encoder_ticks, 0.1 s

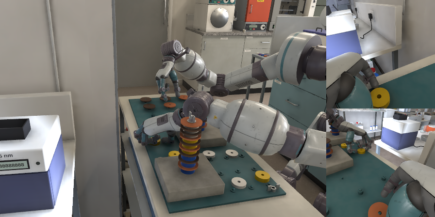R joints 26 56 42 112 90 -89 7, 547 -547 66, -5 42 -91, 99 13 1, 43, tips 21 14 153, 21 102 155, 9 54 92. L joints 109 5 -71 74 65 -56 40, 825 -320 8, -20 -37 -91, -84 54 -3, 29, tips 25 -24 133, 25 -92 135, 8 -55 93. Torso joints 272. Camera 1363 349 506, -60 -70 -39, -77 64 3
2342,2687,2530,3318,3073,1033,2123,43,21,14,153,21,102,155,9,54,92,3289,2100,1239,2885,2789,1409,2506,29,25,-24,133,25,-92,135,8,-55,93,272

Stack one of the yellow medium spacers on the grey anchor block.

2342,2688,2529,3317,3073,1033,2123,43,21,15,153,21,102,155,9,54,93,3287,2100,1238,2885,2786,1413,2505,24,24,-28,133,25,-87,135,8,-55,92,272
